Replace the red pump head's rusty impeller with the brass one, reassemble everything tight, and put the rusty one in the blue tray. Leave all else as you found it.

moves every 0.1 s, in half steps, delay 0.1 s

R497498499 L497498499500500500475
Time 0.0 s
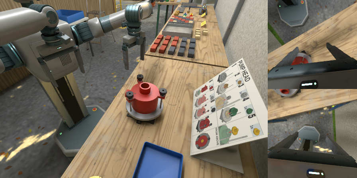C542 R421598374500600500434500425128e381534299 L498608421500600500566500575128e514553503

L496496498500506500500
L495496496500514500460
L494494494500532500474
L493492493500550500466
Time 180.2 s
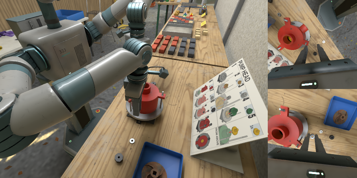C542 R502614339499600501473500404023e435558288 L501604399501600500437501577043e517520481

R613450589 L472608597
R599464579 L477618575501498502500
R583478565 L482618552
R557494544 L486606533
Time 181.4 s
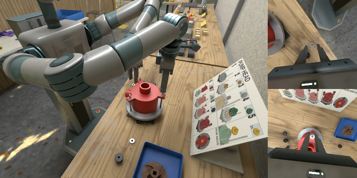C542 R530605360500600500473500404023e459552315 L494640421500600500436500576043e525538492

hold
R496498498 L498498497
L497498495
R495498496
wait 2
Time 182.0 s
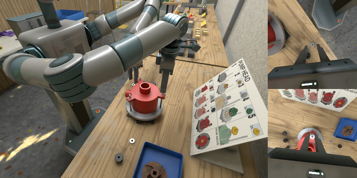C542 R530605360500600500473500404023e459552315 L494640421500600500436500576043e526538491

hold
R497502502 L497506499
R498506501 L497516499500504500500
R498512501 L496532498
R497514499 L497544499500504500500
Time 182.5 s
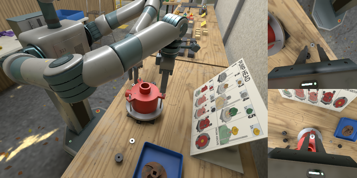C542 R530606360500600500473500404023e459552315 L494641421500600500436500577043e526538491

R497514499 L497542499
R497512499 L497532499
R496508500 L497518499
hold
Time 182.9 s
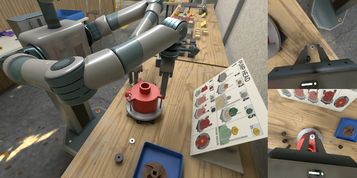C542 R530608360500600500473500404023e459554314 L494648421500600500437500578043e528543488

hold
hold
L497498499500500500460
L497498499500500500460
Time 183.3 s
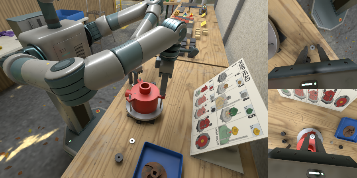C542 R530609360500600500473500404023e459554314 L494650421500600500437500578043e528544488

L497498499500500500466
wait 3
R497506499
R497516499
R497524499
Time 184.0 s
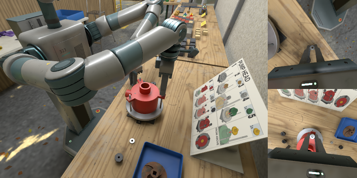C542 R530610360500600500473500404023e459554314 L494650421500600500437500578021e528544488

R497524499
R497516499
R497506499500500500516 L498496501
L498488501
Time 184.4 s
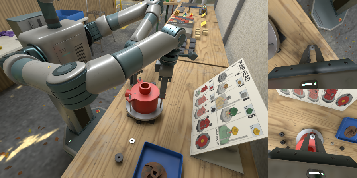C542 R530613360500600500473500404023e459557313 L494650421500600500437500578021e528544488

L497478499
R497490499 L499458498
R497478499 L498436497e482458512
R497458499 L501410490e474442515
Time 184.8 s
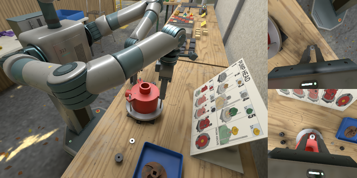C542 R530613360500600500473500404039e459557313 L494645421500600500437500578021e528542489

R494444499 L503390479
R486444490 L507376462500498500500
R476456477500498500503 L513370446
R457478456500496500500 L519374426500496500500
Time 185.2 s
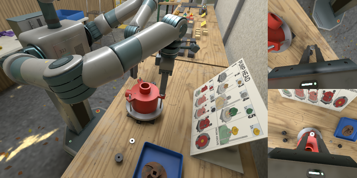C542 R529605359500600500473500404040e459553314 L496627417500600500437500578021e523531492

R441498438500494500500 L523384411
R423522419500492500500e433512415 L526402400
R412540409500490500500e422526405 L526422397
R408556405500490500500e413538402 L526450404499498498500
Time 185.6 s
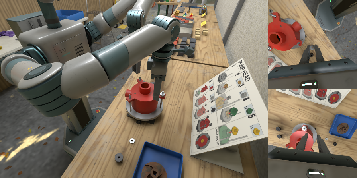C542 R519605349500600500477500403042e451552304 L500608402499600500436499577021e519523484

R406568406500488500500 L522474419
R411578410500488500500 L516496444
R415586417501488502500 L508508468
R426592426499490503500 L504510488
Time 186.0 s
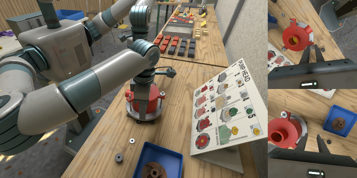C542 R504617332501600500483500401042e435559288 L504604389500600500435500576021e518521472

R436596439499490503500
R456590457498492501500
R471580474
R486560490e487528492 L498498501
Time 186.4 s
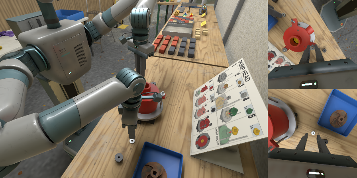C542 R495633322500600500489500401042e423570278 L504605388500600500435500576021e518522471

R493540497 Le498498494
R498520501
hold
hold
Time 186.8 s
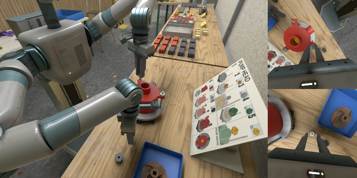C542 R494640321500600500489500401042e421573277 L504605388500600500435500576021e518521470

hold
R499498503
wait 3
R500498504 L499498506
hold
hold
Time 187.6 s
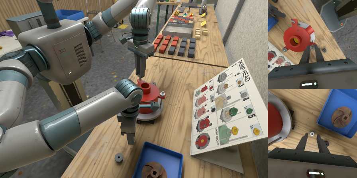C542 R494640321500600500489500401042e421573277 L504605388500600500435500576021e518521471

hold
hold
R498506501 L498504501
R498514501 L499508503
R497532502 L499514503
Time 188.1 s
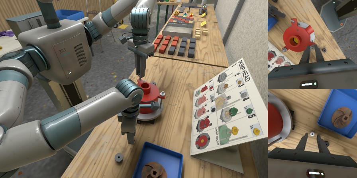C542 R494641321500600500489500401042e421573277 L504605388500600500435500576021e518521471

R498542501 L499514503
R497542502 L498514501
R498532501 L498512501
hold
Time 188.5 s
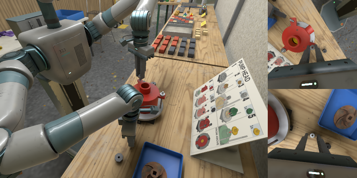C542 R494647321500600500489500401042e421577277 L505608388500600500435500576021e518522471

R499506503
hold
R499500503500500500460
R498498501500500500460
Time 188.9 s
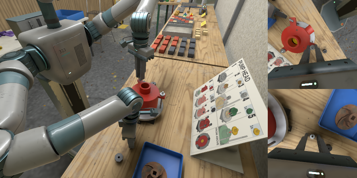C542 R494649321500600500489500401042e421578277 L504609388500600500435500576021e519523470

R498498501500500500473
hold
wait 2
L497508502
L497516502
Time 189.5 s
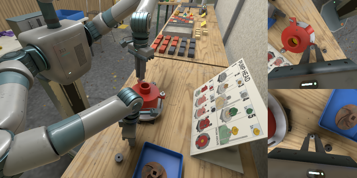C542 R494649321500600500489500401021e421578277 L505609388500600500435500576021e519523470

L498524504
L499524503
R498490501 L499516503
R498478501 L498508501500500500518
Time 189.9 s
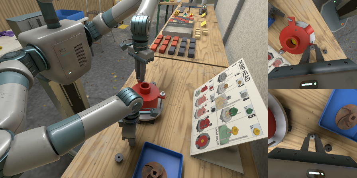C542 R494649321500600500489500401021e421578277 L504613388500600500435500576021e520524470

R499456503
R499434506 L498500501
R499408513 L498492501
R498388523 L499480503
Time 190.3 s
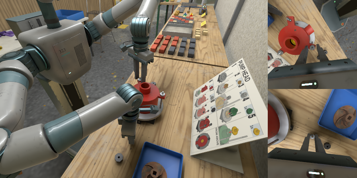C542 R494644321500600500489500401021e421575277 L504614388500600500435500576039e520525469

R497374540 L499462503
R495368558 L500450504500500500504
R493374578e538428533 L508454516500498500500
R494384594e546426542 L521468532500496500504
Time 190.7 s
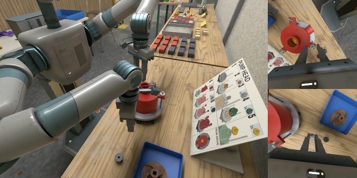C542 R493624327500600500489500401021e424565279 L504609388500600500435500576043e519523470

R494404604e553434549 L538488554500490500500
R495422610e554444551 L555506574500484500505e507512574
R495448603 L566528591500480500500
R494472587 L573546598500476500500
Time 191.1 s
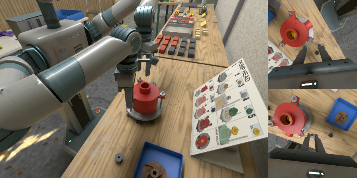C542 R493607343500600500489500401021e431553286 L510606396500600500432500573052e519523479

R496494560 L571572599500474500500
R497508535 L566592591502472499500
R498510516 L551606572502472499500e520560554
L538610552502474499500e521556532
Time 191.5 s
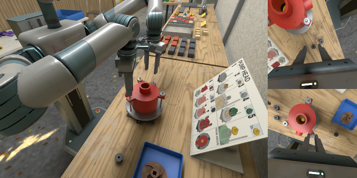C542 R492604355500600499489499401021e437550292 L522616412500600500422500562052e522531495

L523602532500480500500e519550511
L510588520500484500500
L504564509499490498500
L500542504
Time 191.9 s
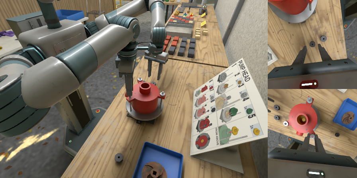C542 R492605356500600500489500401021e438551292 L528634419499600500414499551052e525539500

L498520501
hold
hold
hold
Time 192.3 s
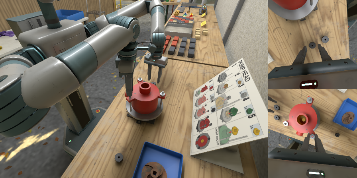C542 R492605356500600500489500401021e438551292 L528640420500600500413500549052e526542499

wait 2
R497500499 L499498498
R496500498
hold
L497498499
hold
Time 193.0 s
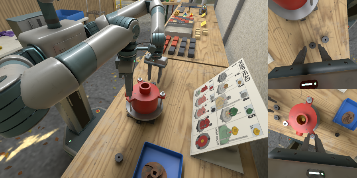C542 R492605355500600500489500401021e438551292 L528640419500600500413500549052e526542499

hold
R496502500 L497506499
R496506500 L497516499
R497512499 L496532500
R498514501 L497542499
R498514501 L497542499
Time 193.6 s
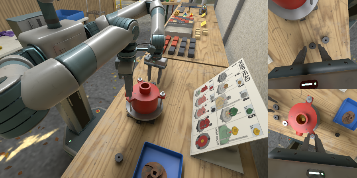C542 R492606355500600500489500401021e438552291 L528642419500600500413500549052e526543499

R498512501 L497532499500498500500
L497518499
hold
hold
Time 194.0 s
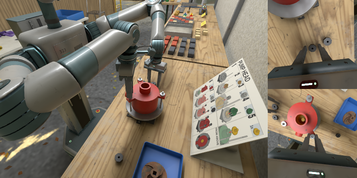C542 R492609355500600500489500401021e438553291 L528649419500600500413500549052e528547497

hold
L498498501500500500460
L498498501500500500460
L498498501500500500460
L497498499500500500490
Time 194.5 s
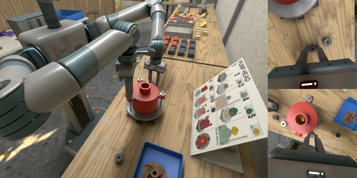C542 R492609355500600500489500401021e438553291 L528649419500600500412500548033e528547497

L497498499500500500490
L497498499500500500490
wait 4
R497508499
R497516499
R497524499
